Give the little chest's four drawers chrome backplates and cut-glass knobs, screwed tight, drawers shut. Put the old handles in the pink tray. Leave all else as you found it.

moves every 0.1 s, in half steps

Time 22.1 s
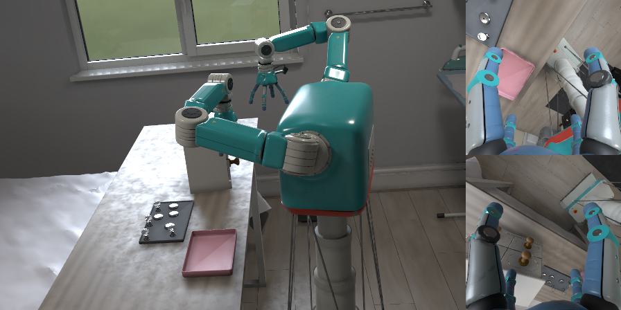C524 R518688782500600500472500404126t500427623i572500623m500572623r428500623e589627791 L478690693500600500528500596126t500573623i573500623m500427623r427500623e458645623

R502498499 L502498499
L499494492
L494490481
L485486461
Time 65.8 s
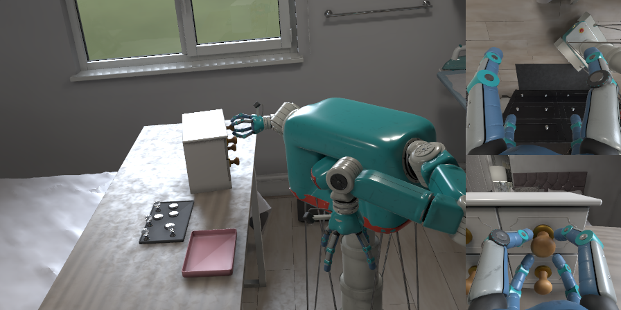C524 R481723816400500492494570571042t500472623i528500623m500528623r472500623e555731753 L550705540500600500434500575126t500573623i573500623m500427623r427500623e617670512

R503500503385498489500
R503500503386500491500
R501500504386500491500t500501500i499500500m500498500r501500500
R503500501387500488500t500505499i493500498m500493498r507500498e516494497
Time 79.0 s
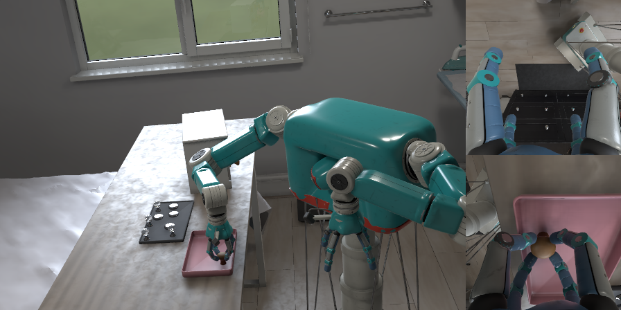C524 R467759630500600500435500576029t500479623i521500622m500521623r478500622e459711703 L550705539500600500434500575126t500573623i573500623m500427623r427500623e617670512

Rt500498500i502500500m500502500r498500500
Rt500497500i503500500m500503500r496500500
Rt500495500i505500500m500506500r495500500
Rt500495500i505500500m500506500r495500500
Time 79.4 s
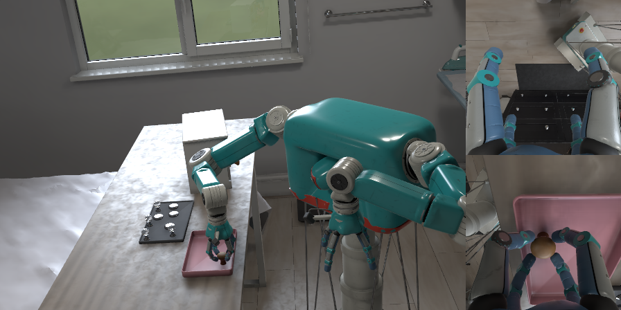C524 R467759630500600500435500576035t500475623i524500622m500524623r475500622e459711703 L550705539500600500434500575126t500573623i573500623m500427623r427500623e617670512

Rt500496500r496500500
Ri503500501r498500501
Rr498500501
R503492501r499500501
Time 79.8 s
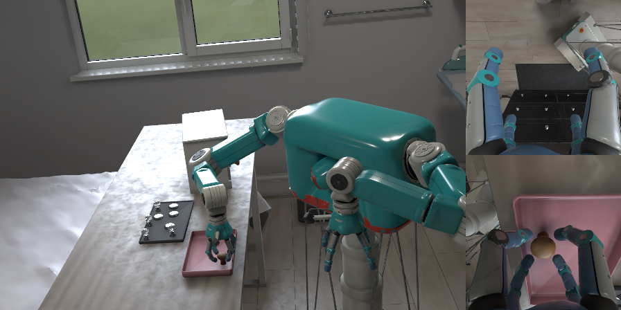C524 R467759630500600500435500576044t500472623i528500623m500528623r471500623e459711703 L550705539500600500434500575126t500573623i573500623m500427623r427500623e617670512

R503478501t500499500i501500500
R503466501
R503462501
R501462502
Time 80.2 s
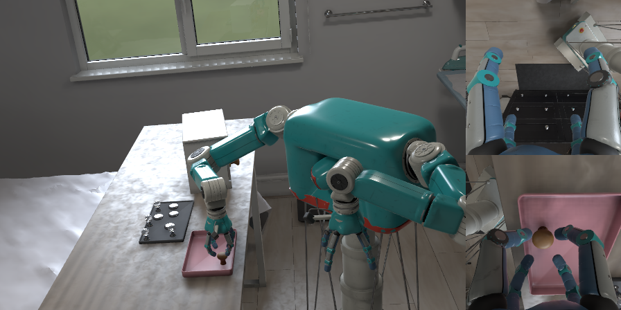C524 R467753630500600500435500576045t500471623i529500623m500529623r471500623e458709702 L550705539500600500434500575126t500573623i573500623m500427623r427500623e617670512

R497460503497502503500
R489450504494504508500i501500500m500501500
R479428507492508515500 L503498503
R468404506487510519500
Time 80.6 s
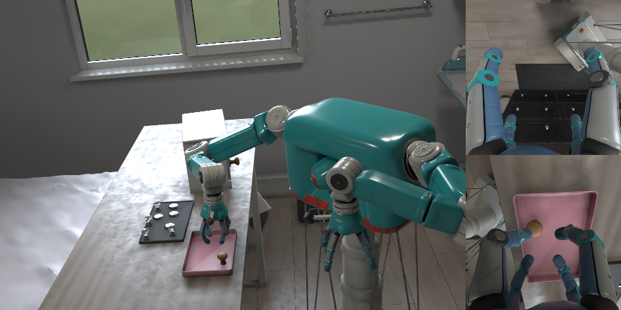C524 R463740630491600495438498578045t500471623i530500623m500529623r471500623e456703703 L550705539500600500434500575126t500573623i573500623m500427623r427500623e617670512

R454390502479512519500
R444386497471514520500t500499500r499500500
R434390490461514517500
R425398484453514511500
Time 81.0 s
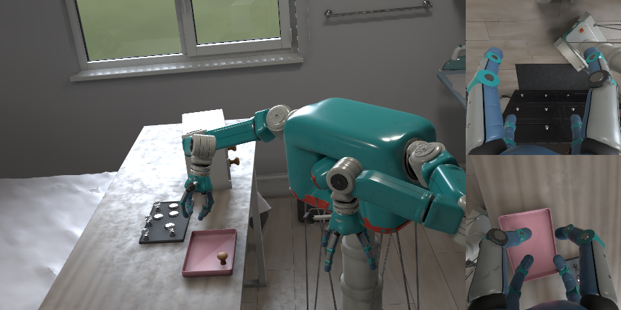C524 R449716628477594473446511583046t500470623i530500623m500529623r470500623e453693709 L550705539500600500434500575126t500573623i573500623m500427623r427500623e617670512

R420412482444514503500
R421424484440512496500m500501500e511508541
R427438488436510489500
R435450494433510482500
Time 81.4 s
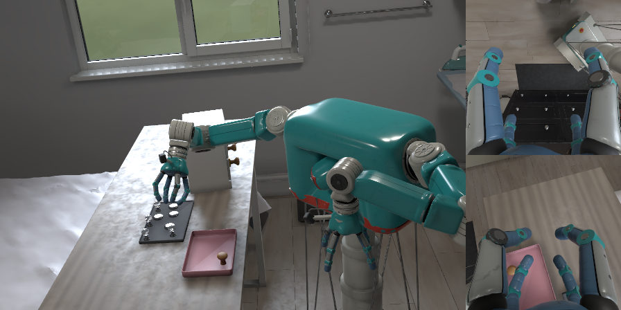C524 R432700623477574436455550574047t500470623i530500623m500530623r470500623e456693721 L550705540500600500434500575126t500573623i573500623m500427623r427500623e617670512

R449464504435508475500
R464474518436508470500i501500500r499500500
R483484537436508466500
R504492558440508465500
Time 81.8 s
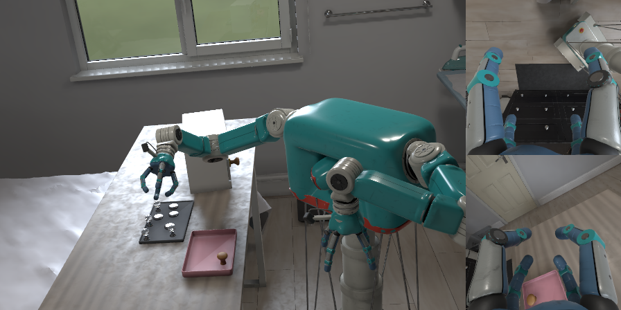C524 R425695627485546412472583548047t500470623i530500623m500530623r469500623e465708730 L550705539500600500434500575126t500573623i573500623m500427623r427500623e617670512

R527498577443510466500
R545502593448512469500t500499500m500501500e595596534
R557506605455514472500e612590533
R566508611462514479500e622576532
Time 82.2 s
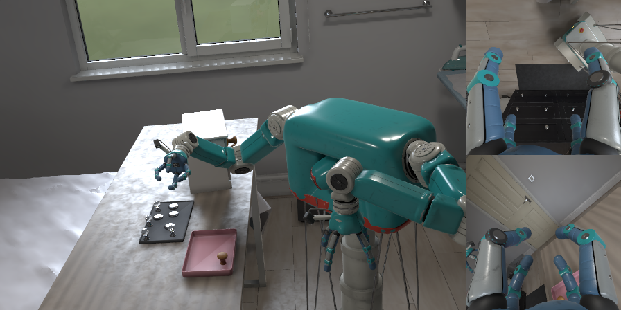C524 R432695646483513402497599513048t500469623i531500623m500531623r469500623e488727741 L550705540500600500434500575126t500573623i573500623m500427623r427500623e617670512

R572510613467514483500
R574512613473516488500i501500500
R576512612478518490500
R576512610480518492500
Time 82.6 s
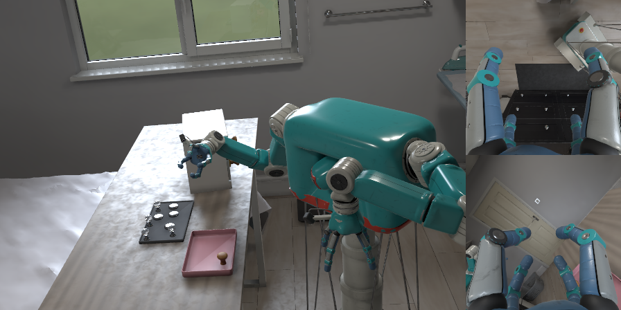C524 R447697671470495405507599492049t500469623i531500623m500531623r469500623e521738748 L550705540500600500434500575126t500573623i573500623m500427623r427500623e617670512

R574514611483518493500e631520483
R572516613484520495500t500499500r499500500e625512470
R572516613486522496500e617502466
R572518611489524497500e606494464
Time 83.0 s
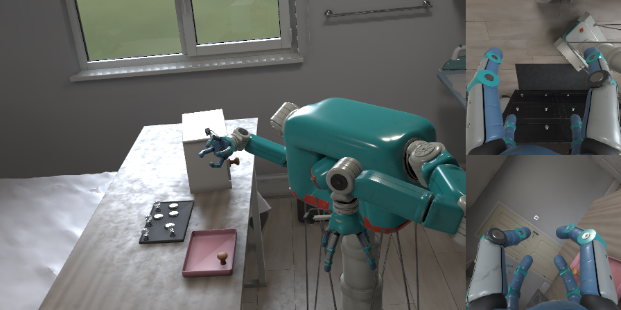C524 R464700699451486414508597479050t500468623i532500623m500531623r468500623e554739743 L550705540500600500434500575126t500573623i573500623m500427623r427500623e617670512

R570520612491524497500e592488460
R567522615492526496500m500501500e577484460
R562522614495528497500e564482463
R560526615497530497500e552482466
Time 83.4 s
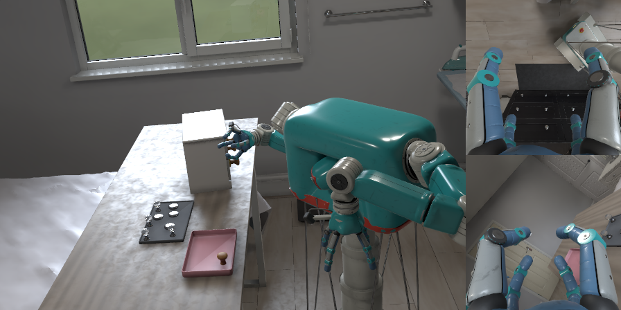C524 R476704721435484426505596474051t500468623i532500623m500532623r468500623e575735733 L550705540500600500434500575126t500573623i573500623m500427623r427500623e617670512

R557528616499532496500e541484472
R547524598499530496500e522496476
R526514553e493518477
Re468534479
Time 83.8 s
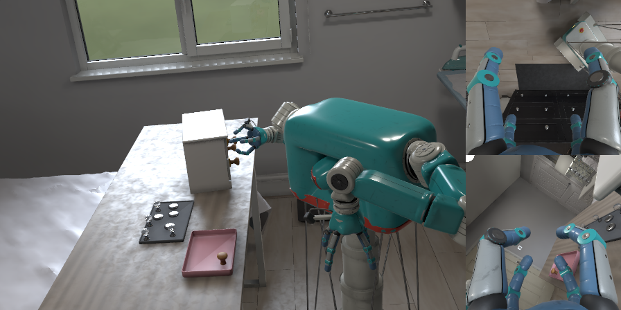C524 R485709740422485440502596472051t500468623i532500623m500532623r468500623e581733727 L550705540500600500434500575126t500573623i573500623m500427623r427500623e617670512

R498500501e459540478
R501500504499502498500i501500500r499500500e457540476
R517510541501514496500e469530476
R533524588502530493500e479520480
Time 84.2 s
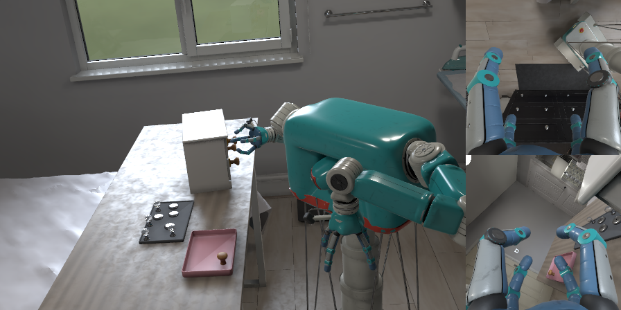C524 R486710746417487446502596473051t500468623i532500623m500532623r467500623e574740722 L550705539500600500434500575126t500573623i573500623m500427623r427500623e617670512

R535536615501542491500e484514484
R530542619503546489500e481516487
R523542610504546486500e485512492
R516538600504544486500
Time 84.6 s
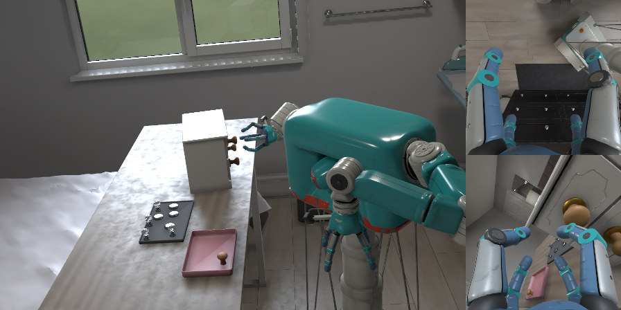C524 R492719771403495476502597474051t500468623i533500623m500532623r467500623e572742721 L550705540500600500434500575126t500573623i573500623m500427623r427500623e617670512

R512530576503534489500
R508520550502524493500
R504510526501514496500
R503504510
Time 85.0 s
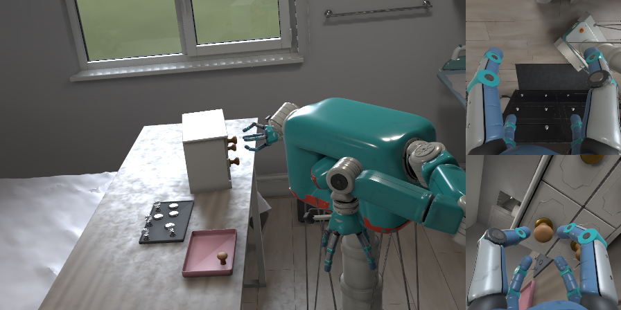C524 R493723781400500492502597475051t500468623i533500623m500532623r467500623e572742722 L550705539500600500434500575126t500573623i573500623m500427623r427500623e617670512

hold
hold
hold
hold
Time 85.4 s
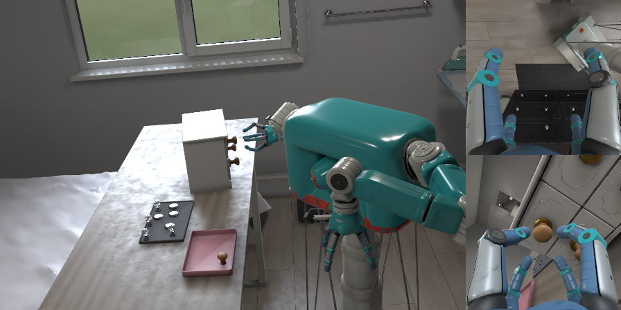C524 R493723781400500492502597475051t500468623i533500623m500532623r467500623e572742721 L550705540500600500434500575126t500573623i573500623m500427623r427500623e617670512

hold
R501500502
hold
hold
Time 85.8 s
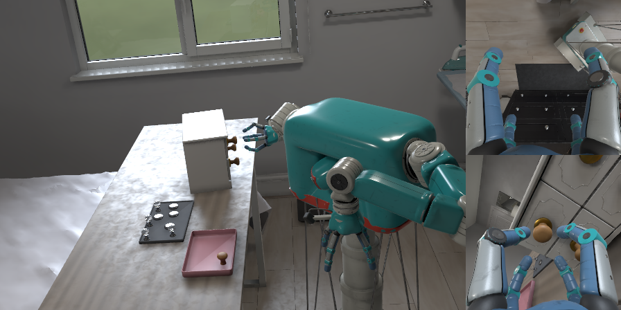C524 R493723781400500492502597475051t500468623i533500623m500532623r467500623e572742721 L550705540500600500434500575126t500573623i573500623m500427623r427500623e617670512

hold
R494500502t500501500i498500500m500498500r503500499
R485498501t500504499i492500498m500493498r508500498
R474498498t500500501i498500500m500499500r502500500
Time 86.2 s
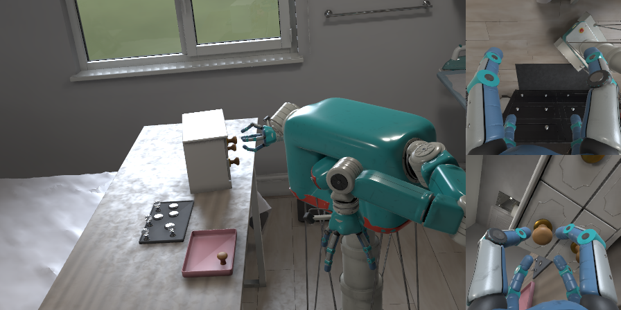C524 R490723781400500492502597475046t500470622i529500622m500529622r471500622e571742722 L550705540500600500434500575126t500573623i573500623m500427623r427500623e617670512

R468498498t500504500i494500499m500494499r506500499
R470498499t500501501i500500501m500500501r499500501
R477498499501500502500t500503499i496500499m500496499r504500499
R485498499t500500501i501500501m500501501r499500501
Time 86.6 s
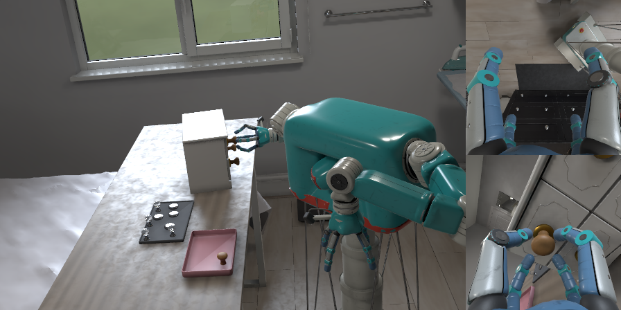C524 R484723780400500492502597475042t500472623i527500622m500527622r473500622e568743723 L550705540500600500434500575126t500573623i573500623m500427623r427500623e617670512

R492500501t500499500
R496500501t500499500i502500501m500502501r498500501
hold
hold
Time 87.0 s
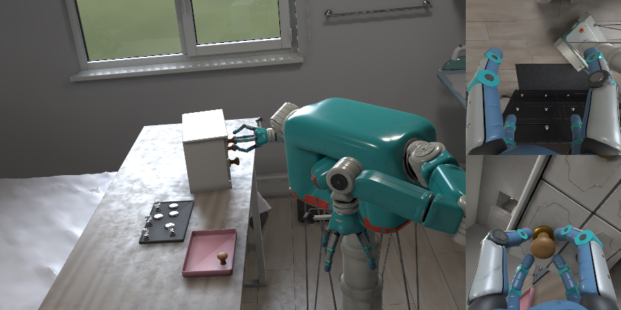C524 R483723780400500492502597475044t500471623i528500623m500528623r472500623e568743723 L550705540500600500434500575126t500573623i573500623m500427623r427500623e617670512

Rt500504500i495500500m500496500r505500500
Rm500495500
Rt500504500i495500500r505500500
Rt500504500i495500500m500495500r505500500
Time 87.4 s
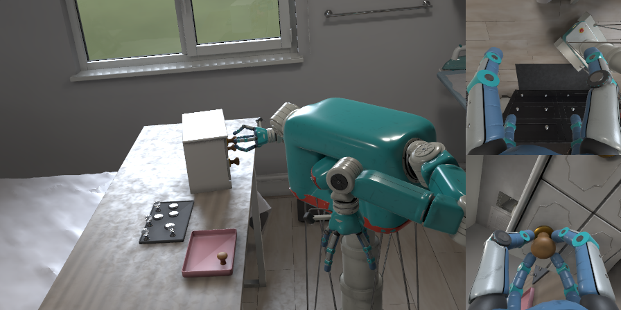C524 R483723780400500492502597475036t500475623i524500623m500524623r476500623e568743723 L550705540500600500434500575126t500573623i573500623m500427623r427500623e617670512

Rt500504500m500496500
Rt500504500
Rt500502499i495500498m500496498r505500498
Rt500504498i490500496m500491496r510500496
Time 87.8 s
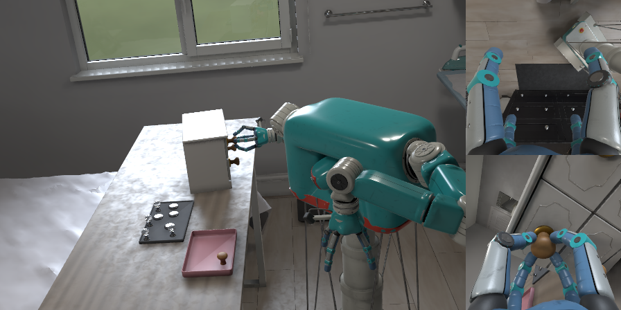C524 R483723780400500492502597475030t500478623i521500623m500522623r478500623e568743723 L550705540500600500434500575126t500573623i573500623m500427623r427500623e617670512

Ri490500495r511500495
Rt500504498i491500496
Rm500492497
hold
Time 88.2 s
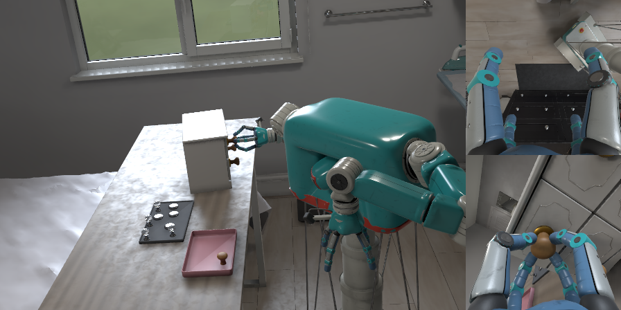C524 R483723780400500492502597475028t500479622i520500623m500521622r479500623e568743723 L550705540500600500434500575126t500573623i573500623m500427623r427500623e617670512

hold
R503498501547500504500
R503498501595500509500e471518488
R503500501613500512500t500504498i490500496m500491496
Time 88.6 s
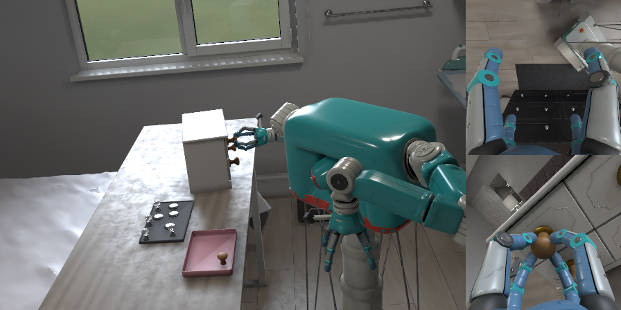C524 R483723780400500491498598520028t500479622i520500623m500521622r479500623e565745723 L550705540500600500434500575126t500573623i573500623m500427623r427500623e617670512

R503500501613500512500t500505498i489500495m500490496r511500495
R503498501615500511500t500504499i491500496m500492497r509500496
R501498504615500511500t500505498i490500495m500491496r511500495e469516489
R501498502615500511500t500506498i488500495m500489496r512500495
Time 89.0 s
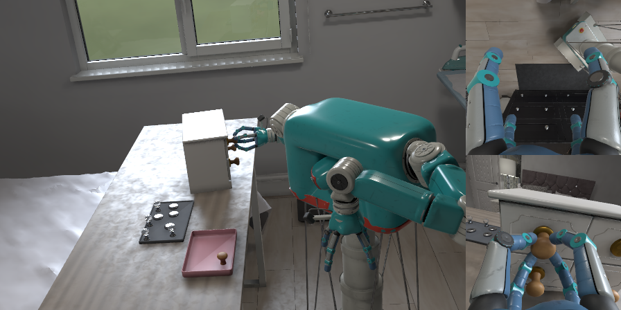C524 R483723780400500491492549587028t500479622i520500622m500521622r479500623e560747722 L550705540500600500434500575126t500573623i573500623m500427623r427500623e617670512

R501500502613502512500t500507497i487500494m500488495r514500494
R501500502613502512500
R503498501615500511500e469512489
R501498502615500511500
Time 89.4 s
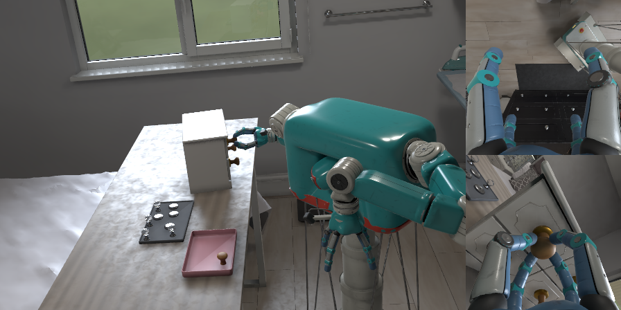C524 R483723780400500491492466594028t500480622i520500622m500520622r480500622e555749721 L550705540500600500434500575126t500573623i573500623m500427623r427500623e617670512

R501498502613500512500
R503498501613500512500
R503498501615500511500
R501498502615502511500e471510488
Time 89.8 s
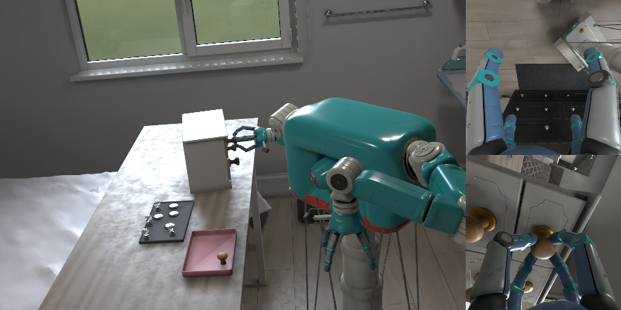C524 R483723780400500491497407536027t500479622i520500622m500520622r480500622e552750721 L550705540500600500434500575126t500573623i573500623m500427623r427500623e617670512

R501498502607502512500t500505498i490500496m500491496r510500496
R501498502565500506500t500502499i497500499m500497499r504500499
R503498501515500501500t500499500i501500500m500501500r499500500
R505498503454500496500t500498500i502500500m500502500r498500500
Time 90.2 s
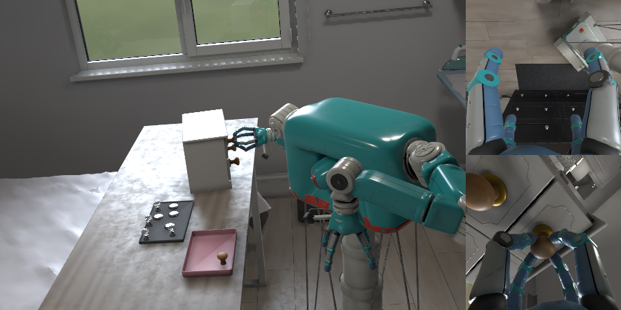C524 R483723780400500492500400503030t500478622i522500623m500521622r478500623e549751720 L550705540500600500434500575126t500573623i573500623m500427623r427500623e617670512

R507500502409498492500t500497500i503500500m500503500r497500500
R507500502389498490500t500497500i503500500m500504500r496500500e508500493
R505500503387500488500t500497500i503500500
R503500501385500489500t500498500i503500500m500503500r496500500
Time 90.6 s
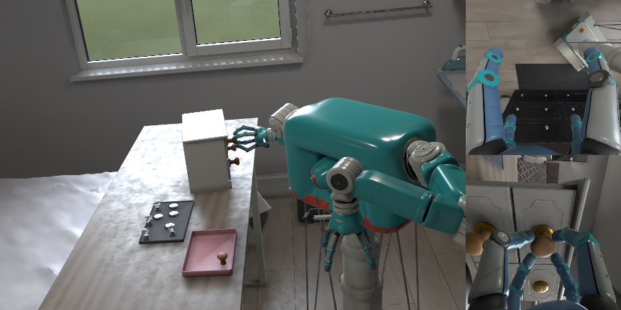C524 R483723780400500491494434575037t500474622i525500623m500525622r475500623e553750721 L550705540500600500434500575126t500573623i573500623m500427623r427500623e617670512

R503500501385500489500t500498500i503500500m500503500
R503500501385498489500t500498500i503500500e511498494
R503500501387498488500t500498501m500502501
R503500501387500488500r499500500
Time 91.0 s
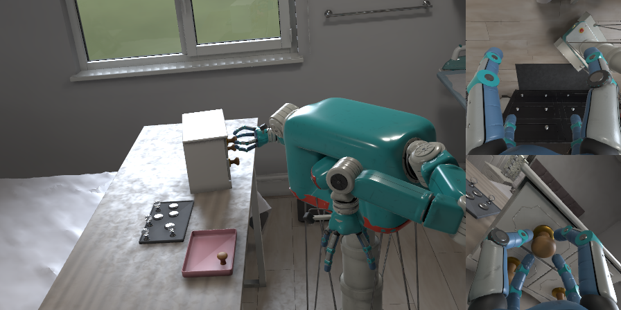C524 R483723780400500491491513599042t500472623i528500623m500527623r472500623e557748721 L550705540500600500434500575126t500573623i573500623m500427623r427500623e617670512

R503498501387500488500
R503498501385500489500e513498496
R503500501385500489500
R503500501386500491500
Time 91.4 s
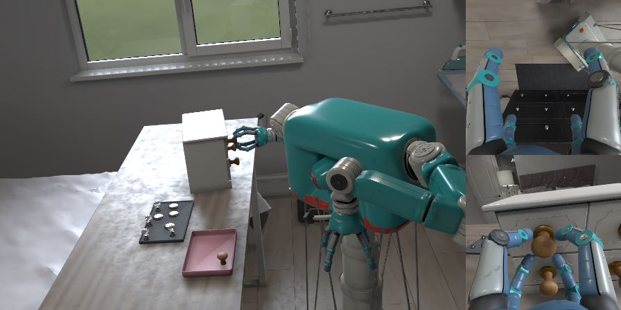C524 R483723780400500491495577563043t500472623i528500623m500528623r472500623e562747722 L550705540500600500434500575126t500573623i573500623m500427623r427500623e617670512

R503498501386500491500t500503500i497500500m500497500r503500500
R503500503387500488500t500504499i495500499m500494498r505500499
R503500501395498488500t500503500i498500500m500496500r503500500e517492501
R503500501433500494500t500505500i496500500m500495500r504500500
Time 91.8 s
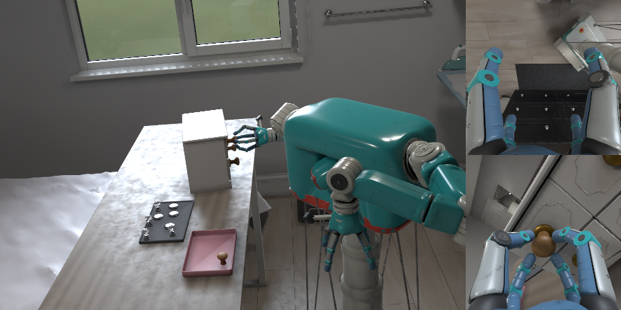C524 R483723780400500491502598480035t500475623i525500622m500524623r475500623e567744723 L550705540500600500434500575126t500573623i573500623m500427623r427500623e617670512

Ri497500501r504500501
R501498502t500504500m500497500
Rt500501499i499500499m500498499r501500499
Rt500504498i494500497m500492497r506500497
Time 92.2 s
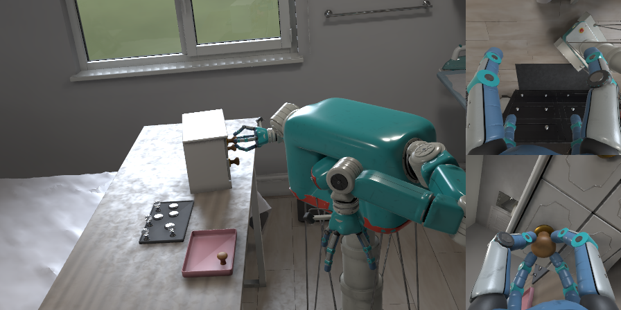C524 R483723780400500492502597476031t500478623i523500623m500522623r478500623e567744723 L550705540500600500434500575126t500573623i573500623m500427623r427500623e617670512

Rt500508496i488500494m500486494r512500494
R503500501508500499500t500509496i487500494m500485493r513500494
R503500501547500504500m500486494r512500495
R503500503589500509500i489500496
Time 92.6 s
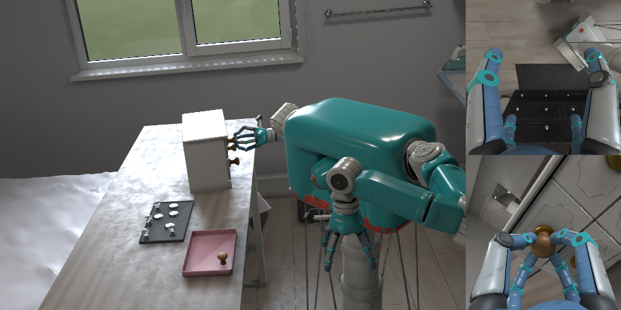C524 R483723780400500492500600500028t500479622i521500622m500520622r480500622e566744723 L550705540500600500434500575126t500573623i573500623m500427623r427500623e617670512

R501500504609500511500
R501500502613500512500
R501500502615500511500e467516488
R501498502615500511500
